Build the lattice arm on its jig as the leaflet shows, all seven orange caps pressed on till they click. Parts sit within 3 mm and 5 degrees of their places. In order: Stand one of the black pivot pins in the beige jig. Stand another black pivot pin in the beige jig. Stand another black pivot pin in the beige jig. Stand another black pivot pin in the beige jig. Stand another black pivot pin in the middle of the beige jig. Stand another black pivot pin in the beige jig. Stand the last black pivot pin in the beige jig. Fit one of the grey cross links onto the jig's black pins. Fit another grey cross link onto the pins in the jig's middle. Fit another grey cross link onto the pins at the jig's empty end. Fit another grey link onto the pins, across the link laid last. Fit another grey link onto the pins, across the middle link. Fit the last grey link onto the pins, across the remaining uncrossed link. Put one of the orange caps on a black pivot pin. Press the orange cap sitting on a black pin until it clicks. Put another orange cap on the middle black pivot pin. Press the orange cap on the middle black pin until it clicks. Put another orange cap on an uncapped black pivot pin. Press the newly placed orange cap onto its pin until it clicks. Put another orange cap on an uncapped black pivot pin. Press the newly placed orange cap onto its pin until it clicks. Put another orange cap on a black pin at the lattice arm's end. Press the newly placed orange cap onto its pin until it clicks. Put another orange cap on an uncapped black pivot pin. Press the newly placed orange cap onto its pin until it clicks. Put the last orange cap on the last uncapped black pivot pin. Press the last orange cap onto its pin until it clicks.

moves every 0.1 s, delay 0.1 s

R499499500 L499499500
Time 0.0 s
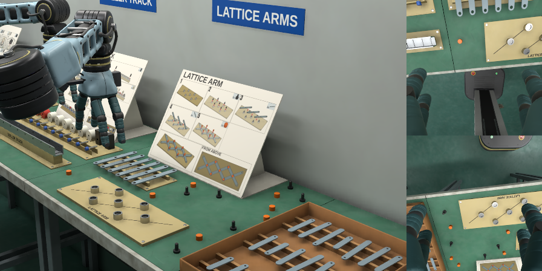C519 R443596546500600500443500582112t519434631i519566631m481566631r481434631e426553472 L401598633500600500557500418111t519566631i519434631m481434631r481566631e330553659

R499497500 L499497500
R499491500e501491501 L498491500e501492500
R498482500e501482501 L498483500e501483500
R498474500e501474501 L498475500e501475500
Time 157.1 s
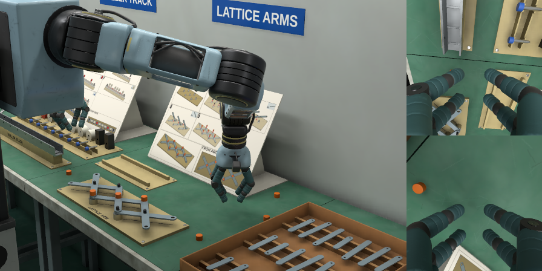C519 R520649582499600506400499494023t519481631i519519631m481519631r481481631e513559511 L401631668510599491569499572023t519520631i519480631m481480632r481520631e325547661

R550510489500489499500
R537511492500492499500
R521508495500495499500
hold
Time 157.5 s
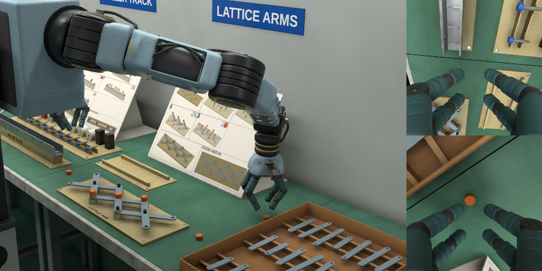C519 R537653580497600507402499482023t519481631i519519631m481519631r481481631e513561513 L401631668510599491569499572023t519520631i519480631m481480632r481520631e325547661

hold
hold
hold
hold
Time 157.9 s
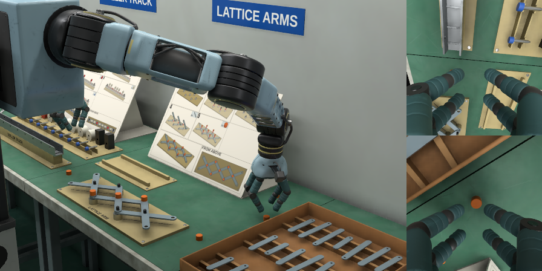C519 R539654580498600507402500480023t519481631i519519631m481519631r481481631e513562514 L401631668510599491569500572023t519520631i519480631m481480632r481520631e325547661

R499500500
hold
R499500500
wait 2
R498505500
R497511500
R497516499
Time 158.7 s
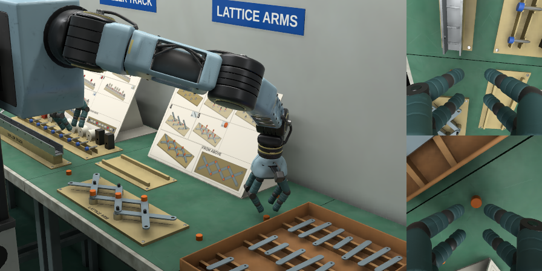C519 R538655580498600507402500480023t519481631i519519631m481519631r481481631e513563515 L401631668510599491569499572023t519520631i519480631m481480632r481520631e325547661

R498515499
R499510499
hold
hold
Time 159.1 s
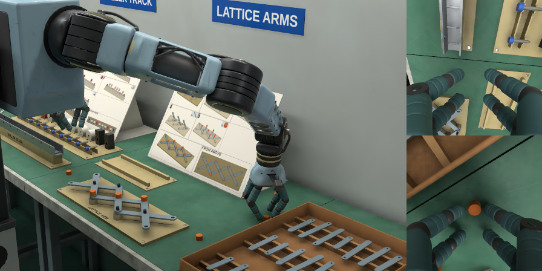C519 R538660580498600507402500480022t519481631i519519631m481519631r481481631e512565516 L401631668510599491569499572023t519520631i519480631m481480632r481520631e325546661

Rt500505500i500496500m500495500r500505500
hold
Ri500496500m500495500r500505500
R498501499t500505500i500496500m500495500r500505500
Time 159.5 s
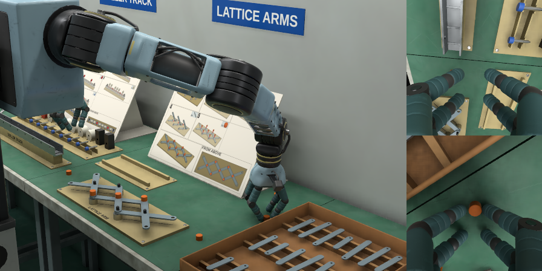C519 R538660580499600507402500480016t519484631i519516631m481515631r481485631e512565516 L401631668510599491569500572023t519520631i519480631m481480632r481520631e325547661

Rt500505500i500496500m500495500r500505500
Rt500505500i500496500m500495500r500505500
Rt500500499i500501500m500495500r500505500
Rt500500499m500495500r500505500
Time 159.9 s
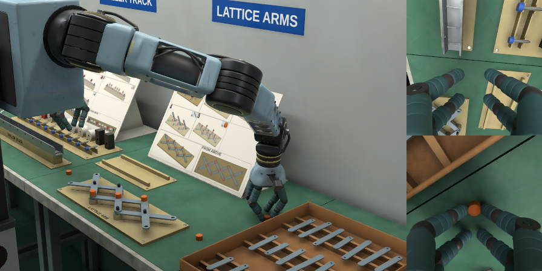C519 R538660580499600507402500480013t519485632i519515632m481509631r481490631e512565516 L401631668510599491569499572023t519520631i519480631m481480632r481520631e325547661

Rm500495500r500505500
Rt500503499i500497499m500498499r500502499
Rt500506499i500492498m500494497r500506497
Rt500509497i500487495m500490494r500510494
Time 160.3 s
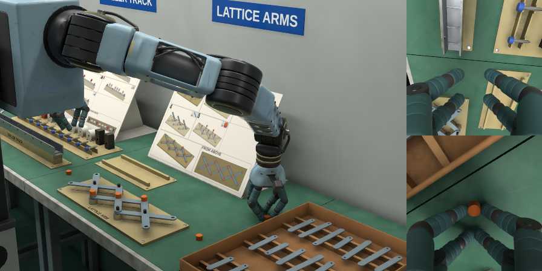C519 R538660580499600507402500480013t519486631i519515631m481507631r481493631e512565516 L401631668510599491569499572023t519520631i519480631m481480632r481520631e325547661

R498499499t500509497i500486495m500489494r500511494
R491492499500501500500
R482484500500502500500e502488490
R465481500500503500500e502486485
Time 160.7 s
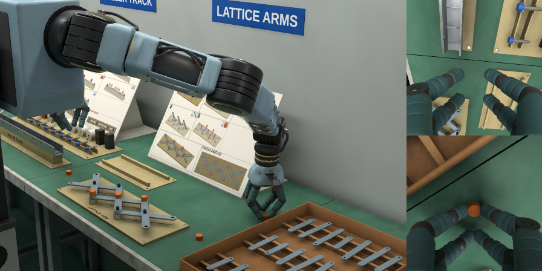C519 R536658580499600507402500481011t519487631i519513631m481506630r481494630e512564515 L401631668510599491569500572023t519520631i519480631m481480632r481520631e325547661

R450483500500504500500e501488484
R440488500500505500500e500493487
R436490501500505501500
R435492501500505501500
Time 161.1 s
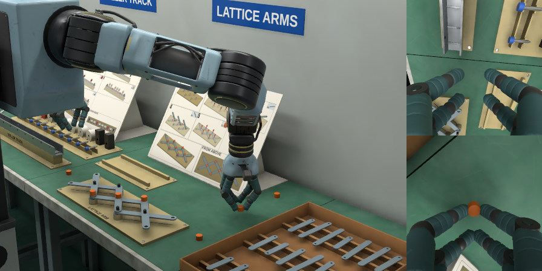C519 R516652579500600507401501487011t519487631i519514631m481506630r481494630e513560509 L400631668510599491569500572023t519520631i519480631m481480632r481520631e325547661

R435492501500505501500
R435493500500505501500
R435493500500505501500
R435493500500505501500
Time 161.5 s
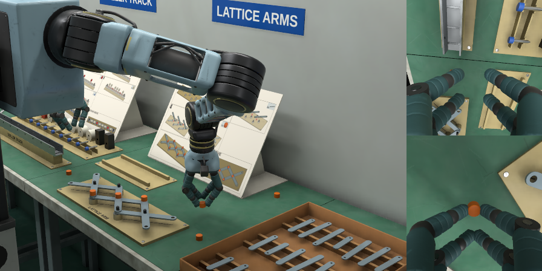C519 R495650579501600507400501493011t519487631i519514631m481506630r481494630e512561508 L401631668510599491569500572023t519520631i519480631m481480632r481520631e325547661

R436492501500506501500
R436493501500505501500
R436493500500505501500e497516527
R436493500500505501500
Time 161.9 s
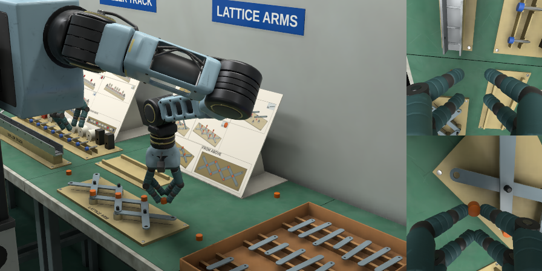C519 R469647579501600507400501500011t519487631i519514631m481506630r481494630e511567516 L401631668510599491569500572023t519520631i519480631m481480632r481520631e325547661

R438494500500505501500
R448498500500505501500
R460501500
R476502500
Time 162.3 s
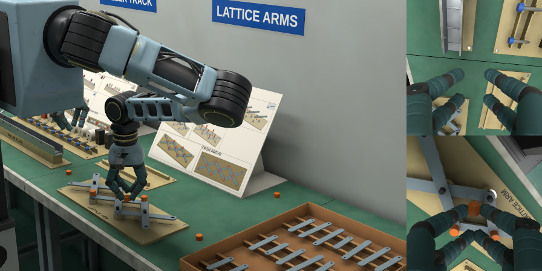C519 R450646578501600507400501506011t519487631i519514631m481506630r481494630e507575527 L400631668510599491569500572023t519520631i519480631m481480632r481520631e326546661

hold
hold
hold
hold
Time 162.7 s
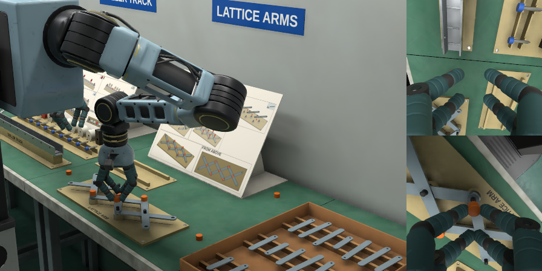C519 R447647578500600507400500506011t519487631i519514631m481506630r481494630e506576529 L401631668510599491569500572023t519520631i519480631m481480632r481520631e326546661

hold
R500500498
R501500498
hold
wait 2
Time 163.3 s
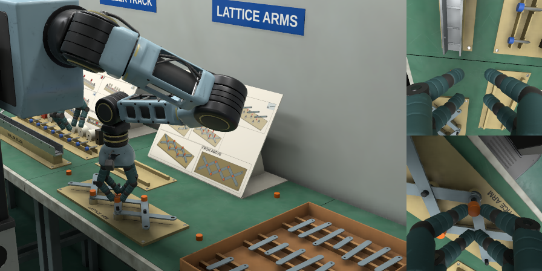C519 R448647578500600507400500506011t519487631i519514631m481506630r481494630e507576529 L400631668510599491569499572023t519520631i519480631m481480632r481520631e326546661

hold
R500503499
R499505499
R499506499
R499506499500501500500
R500507498
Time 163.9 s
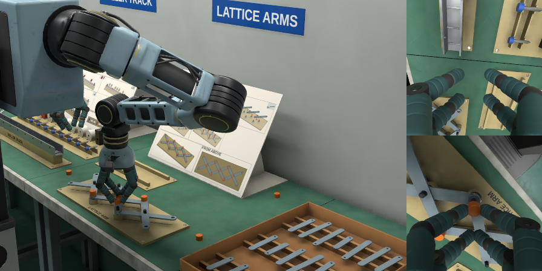C519 R447648578500600507400500506011t519487631i519514631m481506630r481494630e506577529 L400631668510599491569499572023t519520631i519480631m481480632r481520631e326546661

R500507498
R500507499
R500506499
hold
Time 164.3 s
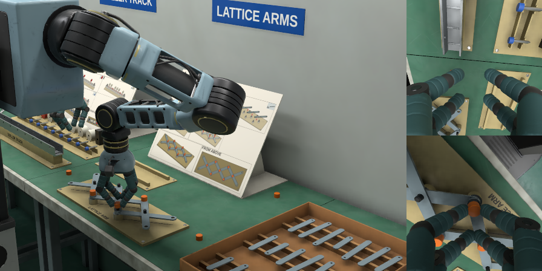C519 R447651578500600506400500507011t519487631i519514631m481506630r481494630e505578529 L400631668510599491569499572023t519520631i519480631m481480632r481520631e326546661

hold
hold
R500500499t500505498i500491497m500493497r500507497
R500501499t500501499i500498499m500498499r500502499
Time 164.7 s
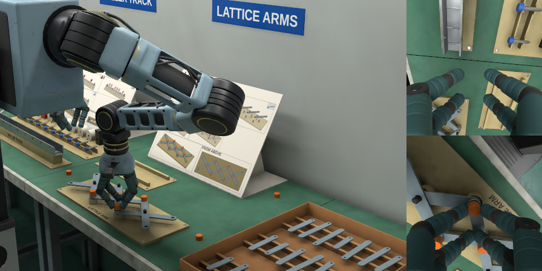C519 R447652578500600507400500507011t519487631i519514631m481506630r481494630e505578529 L400631668510599491569499572023t519520631i519480631m481480632r481520631e326546661

Rt500498500i500502500m500502500r500498500
Rt500496500i500504500m500504500r500496500
R500499499t500496500i500504500m500504500r500496500
R500497499
